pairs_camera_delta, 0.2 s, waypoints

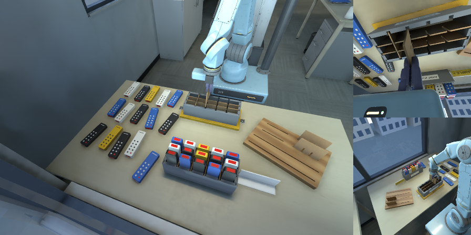R 146 -127 716, 5 66 75, 94 22 -26, 2. Base. Camera 624, -5 -66 -75

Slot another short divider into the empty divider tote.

position x=+3 y=+24 z=+26 rotation rx=+0.1 ry=-0.6 rz=-0.4 grip=-2
